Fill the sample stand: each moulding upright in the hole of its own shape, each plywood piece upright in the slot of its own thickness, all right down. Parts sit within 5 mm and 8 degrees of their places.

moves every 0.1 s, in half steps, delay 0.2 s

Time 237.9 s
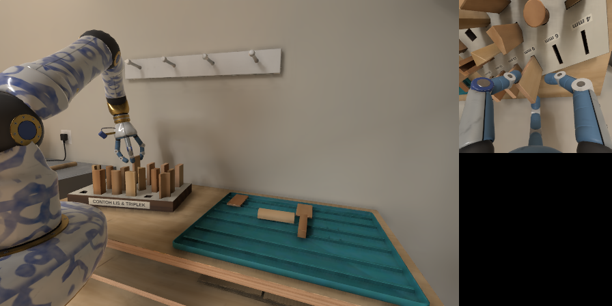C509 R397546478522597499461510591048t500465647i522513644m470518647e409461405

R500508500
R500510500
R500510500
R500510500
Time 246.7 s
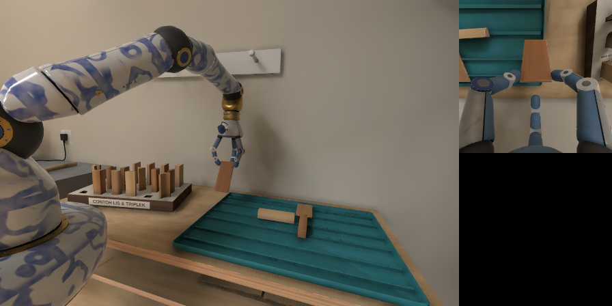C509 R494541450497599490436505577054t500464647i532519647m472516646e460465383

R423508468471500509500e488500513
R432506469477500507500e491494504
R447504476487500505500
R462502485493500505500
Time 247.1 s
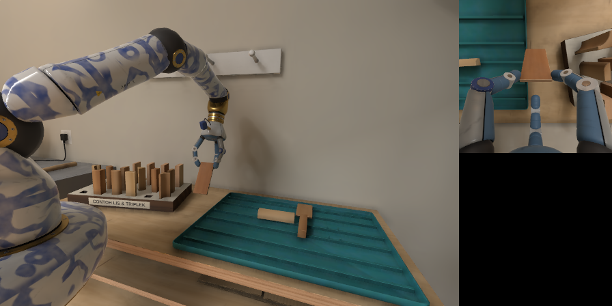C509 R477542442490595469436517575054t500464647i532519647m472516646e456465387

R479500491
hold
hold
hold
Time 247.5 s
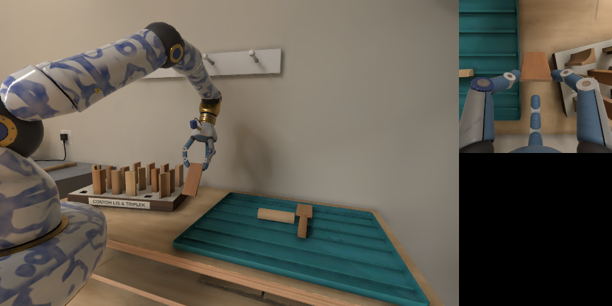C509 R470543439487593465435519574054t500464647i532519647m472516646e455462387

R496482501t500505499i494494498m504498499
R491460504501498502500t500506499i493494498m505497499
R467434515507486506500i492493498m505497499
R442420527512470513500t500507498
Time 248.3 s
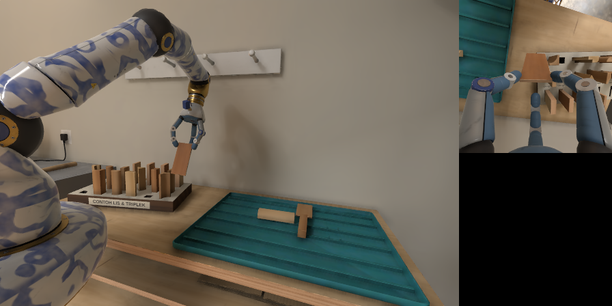C509 R456525446486595471417505556048t500466647i530519646m477513645e450456386

R401476544523436519500
R405480542525436518500
R405480542526436516500
R405480542527436513500i495491498e484504515
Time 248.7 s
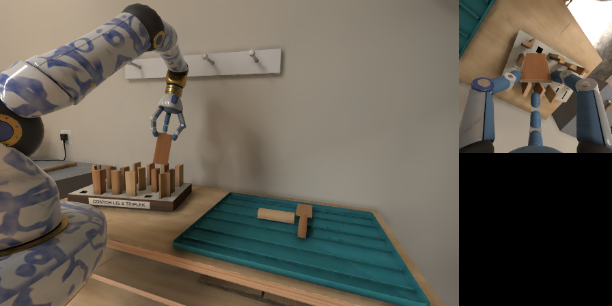C509 R435519456485597480402487512048t500466647i530519646m477513645e444453387

R403482543526436511500
R400484546525436509500
R395494549525438507500
R389508551526440507500
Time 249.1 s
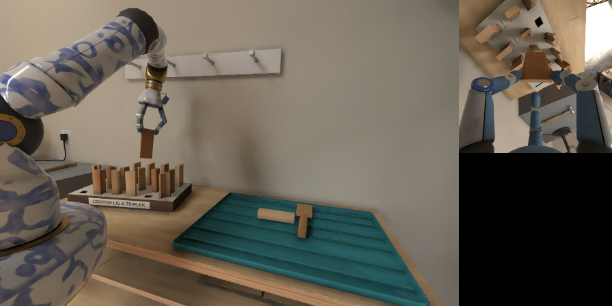C509 R411514467483598492412481456048t500465647i530519647m477513645e437455392

R394534547524446506500
R405562542519456503500
R432590534512476502500
R456606524504492500500
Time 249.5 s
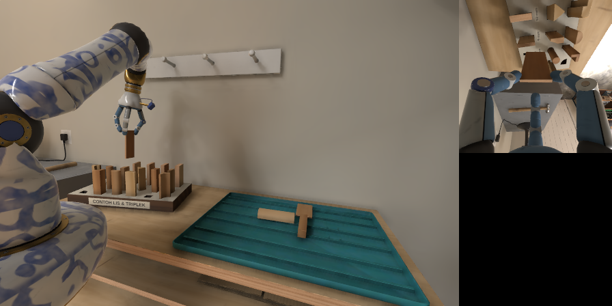C509 R391519476482598500435487425048t500465647i530519647m477513645e431458399

R478592511
R493566503
R502534499e512514504
hold
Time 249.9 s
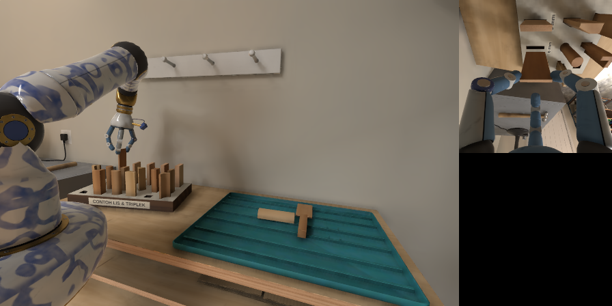C509 R382539481481598501441490420048t500465647i530519647m477513645e427468406

hold
R500500500
hold
R502504499
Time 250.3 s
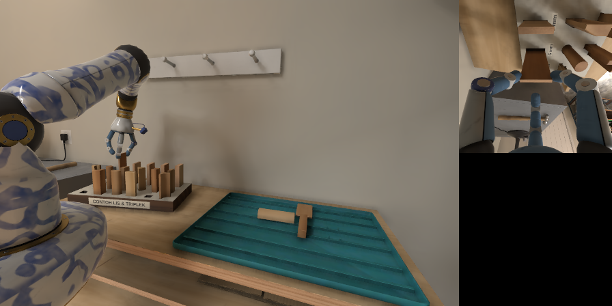C509 R383541480481598501441490420048t500465647i530519647m477513645e428469407

R502508499502498499500
R502510499
R502510499
R500508500
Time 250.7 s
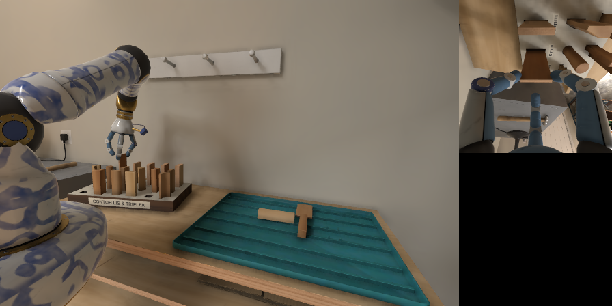C509 R383542480482598502441491420048t500465647i530519647m477513645e429469407

R500506500
R500506500
R500506500
R500508500
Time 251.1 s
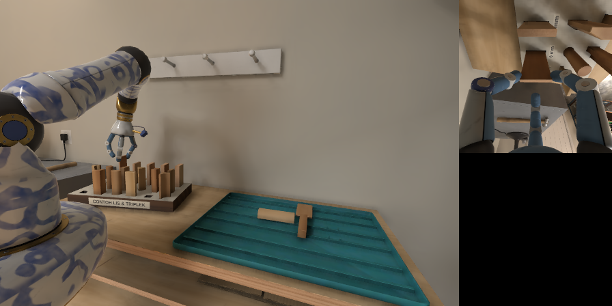C509 R383544480482598502441491420048t500465647i530519647m477513645e429469407

R500510500
R500510500
R500510500
R500510500
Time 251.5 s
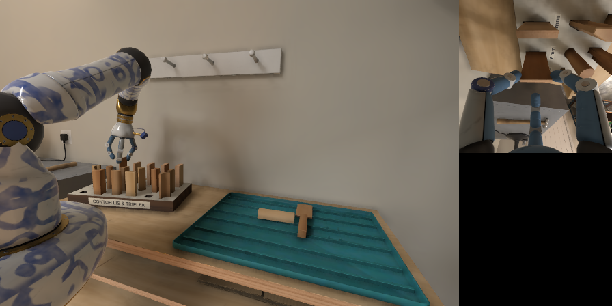C509 R383546481482598502441491420048t500465647i530519647m477513645e429470407

R500512500
R500512500
R500510500
R502510499
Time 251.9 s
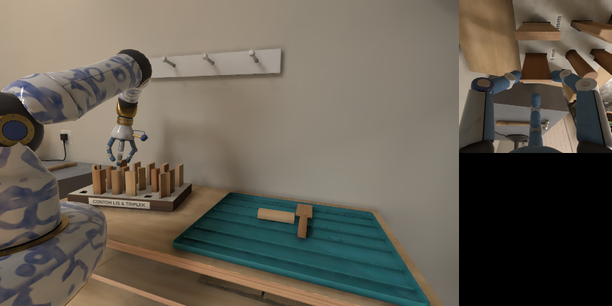C509 R383548481482598502441490420048t500465647i530519647m477513645e429471408

R502510499
hold
R500498500
hold
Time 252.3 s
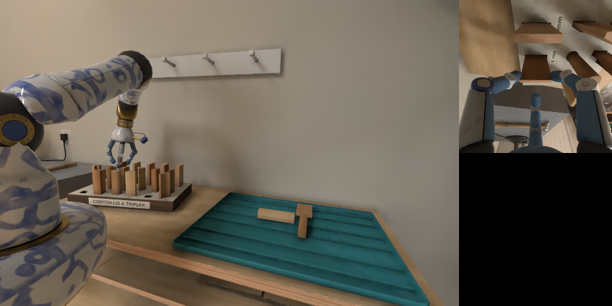C509 R383550480482598502441490420048t500466646i530519647m477513645e429472408

R500500500
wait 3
Rt500504499i496494498
Rt500502500i498497500
Rt500499500i501500500
Rt500499500i501501500m499501500
Rt500498500i502501500m498501500
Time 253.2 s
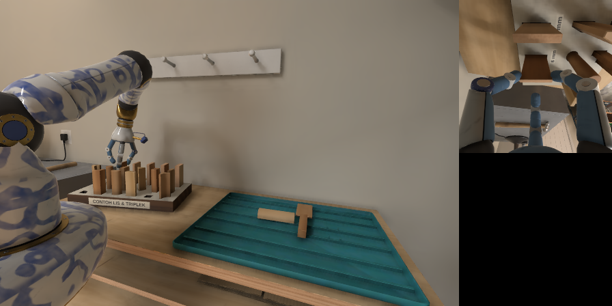C509 R383550481482598502441491420051t500464647i532520647m477514645e429472408

Rt500498500i502501500m497502500
Rt500496500i503502500m496502500
Rt500497500i503501500m496502500
Ri501500500m493504501
Ri500499500m493504501
R500496500
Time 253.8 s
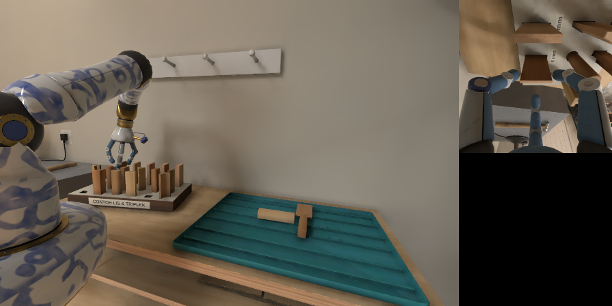C509 R383550481482598502441491420057t500461647i534521647m473515645e429472408

R500476500498502501500m497502501
R499450498498506501500t500502500i498498500m501499501
R499418498496522500500t500508500i494496500m507496501
R505396496493540499500t500512500i490494500m510494500
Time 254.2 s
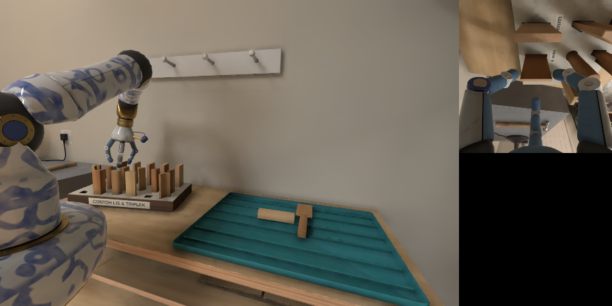C509 R383547481481598502440490420063t500460647i534521647m467519646e429470407

R532412478488556498500t500512500i490494500m509495500
R565448459487564499500t500503499i495497499m504497499
R588486450487566499500t500501500i499499500m501499500
R591508447487566499500t500501500i499499500m501500500
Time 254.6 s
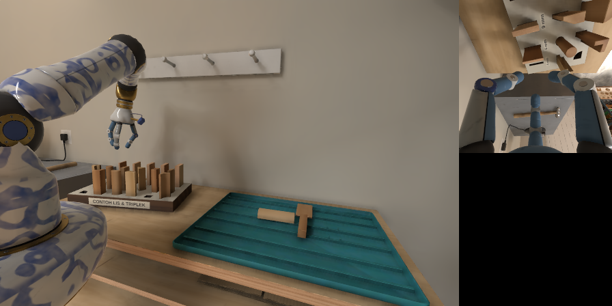C509 R385530479483598502422487439043t500471647i527516647m475515647e427462403

R587518448487566499500t500506499i495497499m505497499
R584518451488566498500t500501500i499499500m501500500
R580518453488566498500t500502499i498499499m502499499e525474455
R577518454488568498500t500499501i500500501m499501501
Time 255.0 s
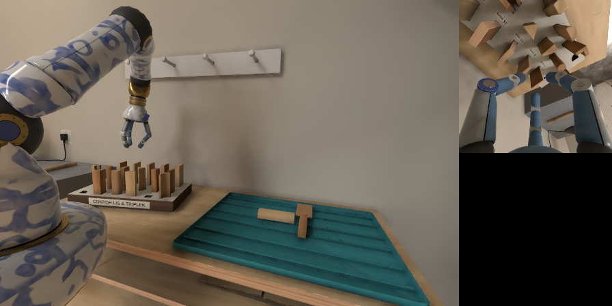C509 R404530468484599502402484485037t500474646i524514646m477513646e436452390

R575518457488568498500
R574516458488566498500
R570514459488566498500
R568514460490566497500
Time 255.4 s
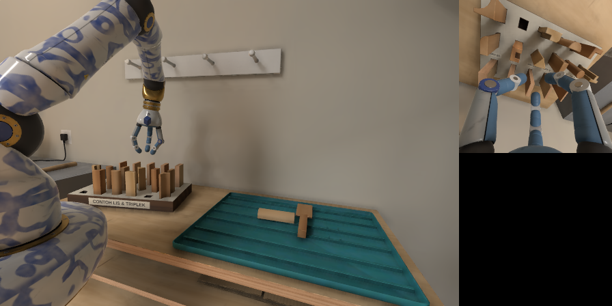C509 R421534458486599502407486535035t500474647i522513647m478513647e440446381

R569514462490566497500
R568514460490568497500
R566516461490568497500
R566514461492566497500
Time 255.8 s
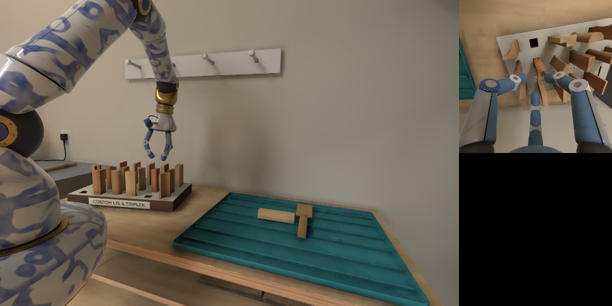C509 R437537448488599501440492580036t500474647i522513647m478513647e440441373

R567514463492566497500
R563512464492564497500
R540510475495542498500
hold
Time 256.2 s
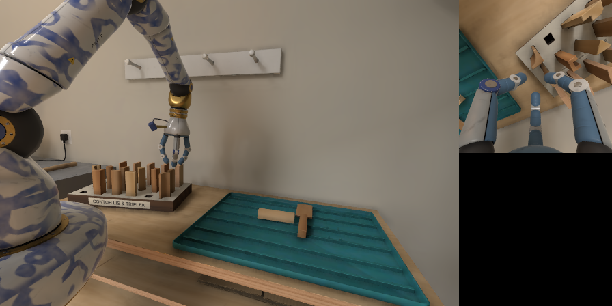C509 R450540441490599501480497598036t500474647i522513647m478513647e440440370

R502500499500502500500
hold
R504500499500502500500
R525504486497524499500
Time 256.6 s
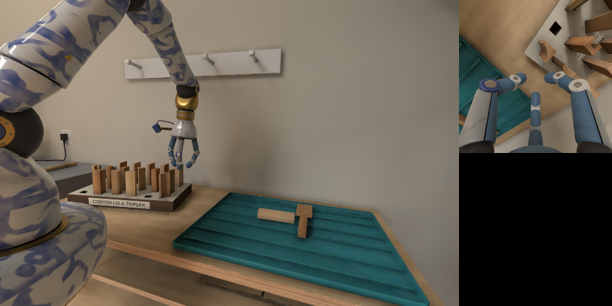C509 R455541438491600501499499600036t500474647i522513647m478513647e441439369

R549510472495552498500
R565512463493566499500
R566514461495568498500
R566516461495568498500
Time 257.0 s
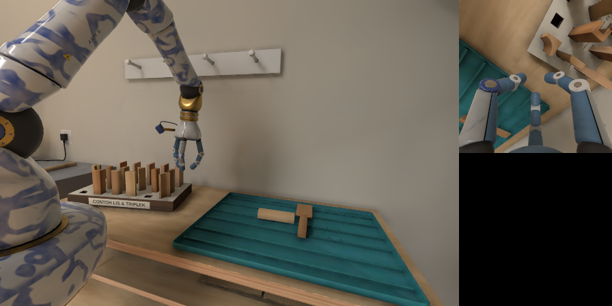C509 R460543435491600501517501598035t500474647i522513647m478513647e441439369

R566514461494568496500e517504493
R568514460494568496500
R570516459495568498500
R570516459497566497500
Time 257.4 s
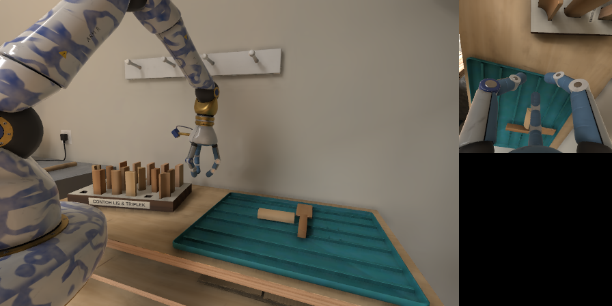C509 R476546426493600500568504573035t500474647i522513647m478513647e445440367

R572516458497566497500
R574516458497568497500
R575516457497568497500
R578516454497568497500
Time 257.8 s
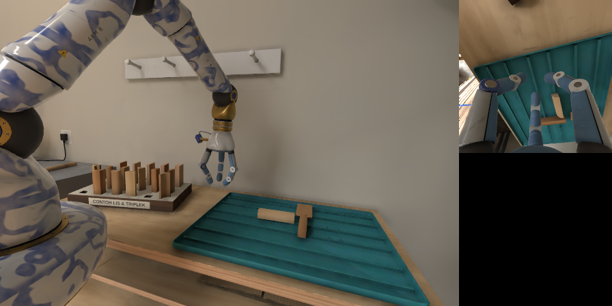C509 R490549418495600500593505538035t500474647i522513647m478513647e448442367

R580518453496568495500
R586518451496566495500
R590520449499566496500
R596522444499568496500
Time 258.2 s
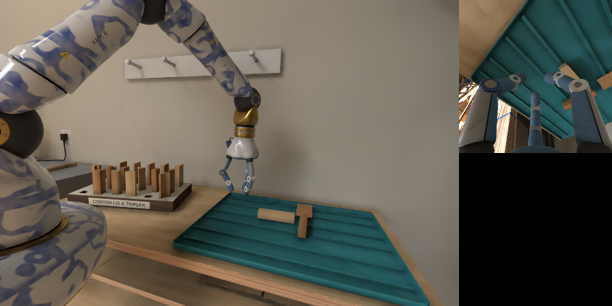C509 R509553407497600500598503481035t500474647i522513647m478513647e455448368

R601522440499566496500
R603522439499560496500
R598524444500550496500
R577526454500532496500
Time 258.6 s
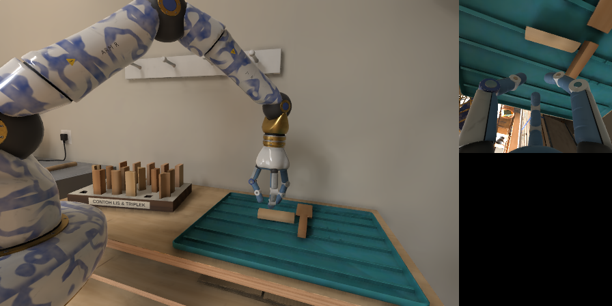C509 R527557396498600499581501442035t500474647i522513647m478513647e463455368

R548528470
R523518487499502498500
hold
hold
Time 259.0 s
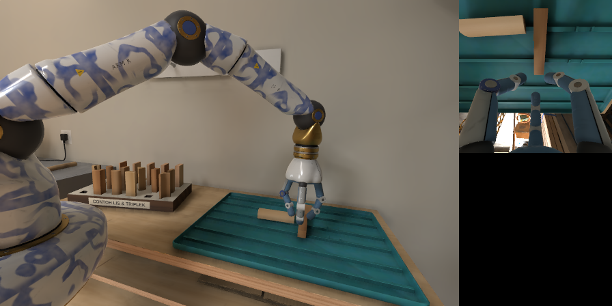C509 R543563386500600500564500423035t500474647i522513647m478513647e472466366

hold
hold
hold
R501512502
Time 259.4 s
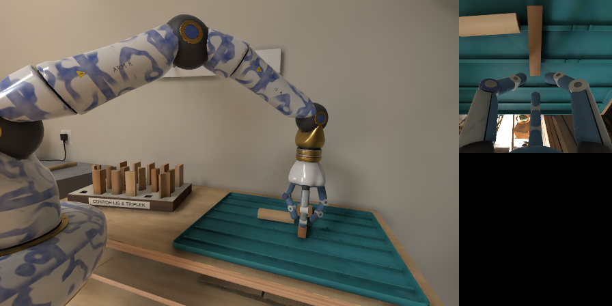C509 R544564386500600499564499423035t500474647i522513647m478513647e473467366

R501526502
R501538502
R500542500
R500536500
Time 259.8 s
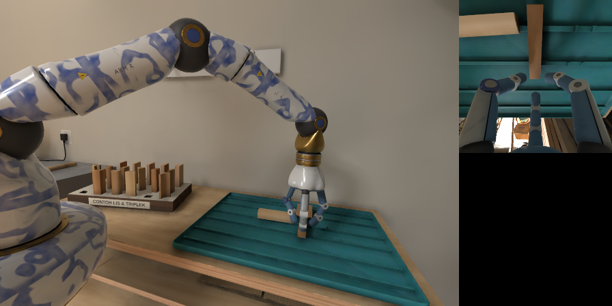C509 R544567386500600499564499423035t500474647i522513647m478513647e474468367

R500526500
R500512500
R498504501500502500500
hold
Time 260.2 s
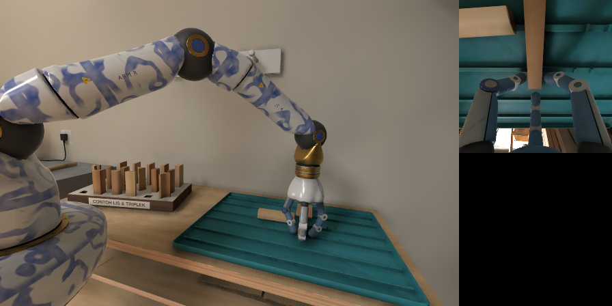C509 R544574386500600499564499423035t500474647i522513647m478513647e475472367

R500500500t500506500i495497500m505497500
hold
Rt500506500i495497500m505497500
Rt500502499i498499499m502499499
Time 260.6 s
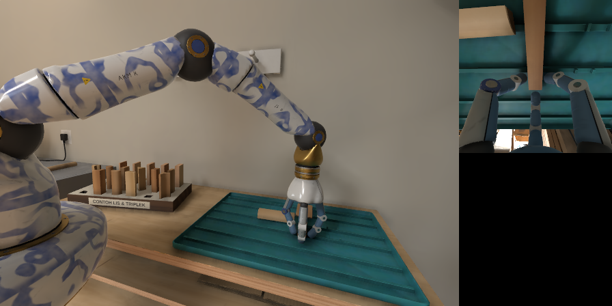C509 R544574386500600499563499423028t500478647i519511647m480512647e475472368

Rt500503499i496498498m504497498
hold
Rt500503499i496497499
hold
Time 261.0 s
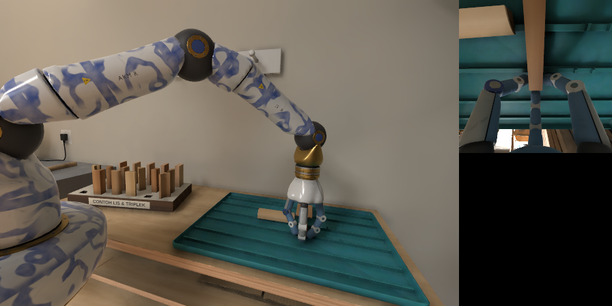C509 R544574386500600499563499423023t500480647i517510646m484509646e475472368

hold
R500486500
R500470500502500499500
R501456502509500496500e490466476
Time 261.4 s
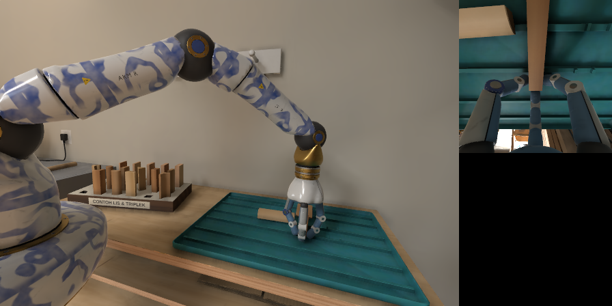C509 R544574386500600499563499423021t500481647i516510647m486508645e475472368

R502450506517500493500
R505450513524500490500
R507452523529500491500i498496498
R512456530529500491500
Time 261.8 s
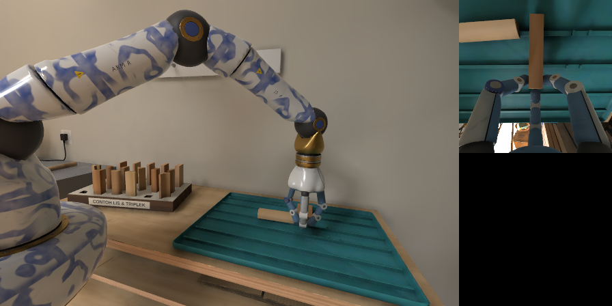C509 R545565388504600508563504423021t500481647i516510647m486508645e474466364

R513460532525500492500
R512458530519500493500
R507454523513500495500
R505458513
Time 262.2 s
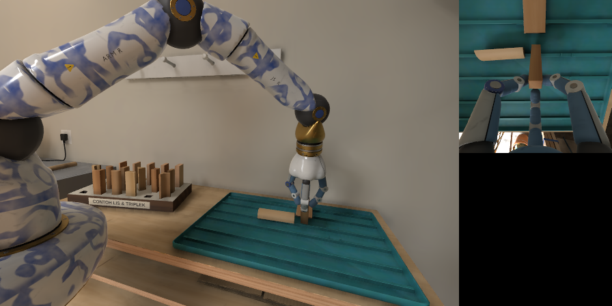C509 R547556395510596526564514424021t500481647i516510646m486508645e472459357

R502466506
R501480502
hold
hold
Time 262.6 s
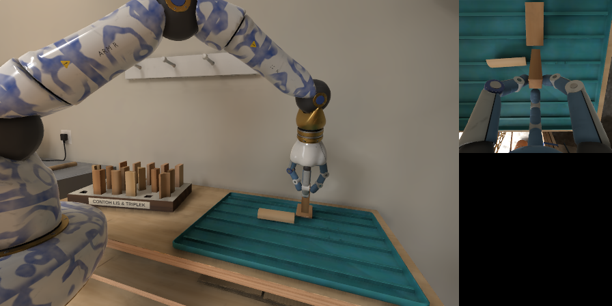C509 R548548397512595530564516425021t500481647i516510646m486508645e470456355

hold
hold
R487486505t500504498i497495498m502499499
R471472514t500507497i494493497m505497498
R441458530496498501500m505497498
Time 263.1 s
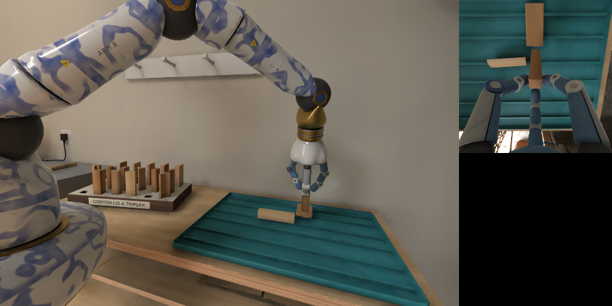C509 R548547397512595530564516425020t500481647i516510646m486508645e469456355

R411454542492496501500
R393454549487494501500
R386456550484494504500
R382460549483494505500
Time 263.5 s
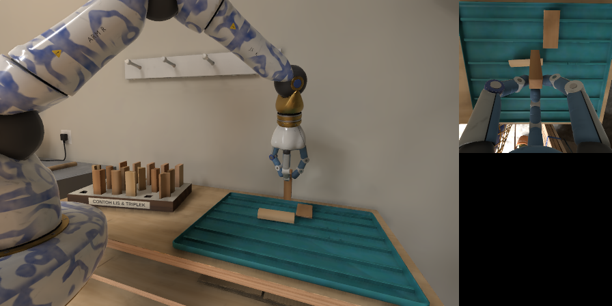C509 R534539404511596527565513426016t500482646i516510646m490505643e460447358

R381462548481492506500
R379464546481490506500
R380464546479492506500i494492496
R380464544477492507500
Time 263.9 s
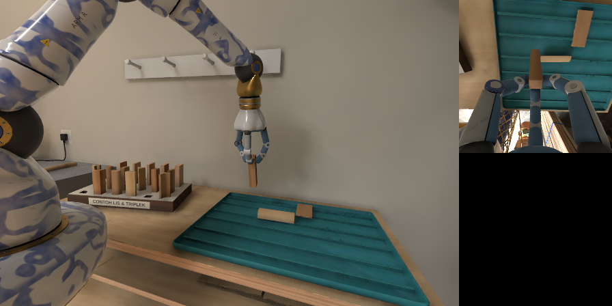C509 R509531414508599515569506428016t500482646i516510646m491505643e443438362

R377462543477490507500
R376464539479490506500e460490507
R377464536479492506500e466492507
R376464535480492508500
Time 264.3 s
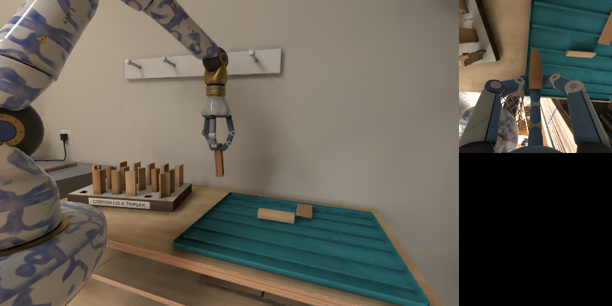C509 R483523423504600500574497433016t500482646i516510646m491505643e431433365

R375466533480492508500
R372474530481492507500
R372488530483494507500
R377516527485494506500
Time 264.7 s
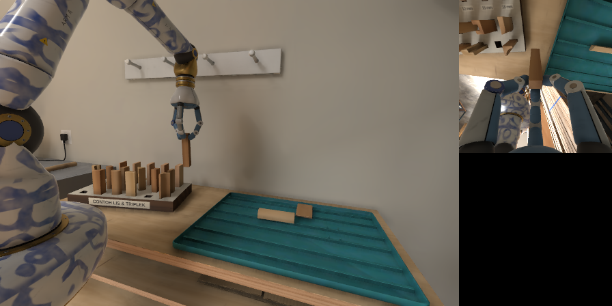C509 R457516429500599486578491438016t500482646i516510646m491505643e423432367

R388548521488496507500
R415582514493498505500
R445600509i495491497
R474590504
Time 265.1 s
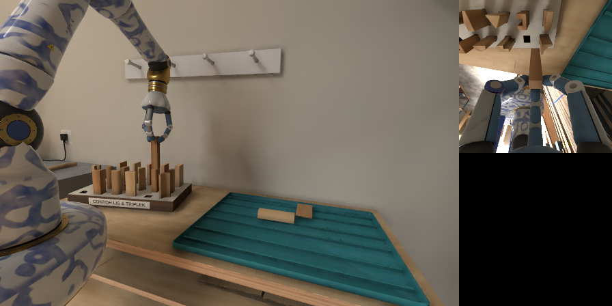C509 R432522434497597477580488442016t500482646i516510646m491505643e418433373

R490566502
R498534501
hold
hold
